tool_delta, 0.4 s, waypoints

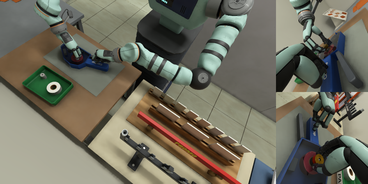R -216 583 463, 0 100 0, 65 0 -76, 18, tips 12 24 104, 20 54 105, 5 54 105. L -113 593 438, -43 90 2, 90 43 -5, 0, tips 18 -37 68, 14 -43 105, 5 -37 63. Base. Camera 1483, 12 89 44, 99 -14 0

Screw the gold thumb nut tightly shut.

R499500502500501573485t503515495i498492498m500493498 L498504511498500499500t500500500i500500499m500500500 B499500500
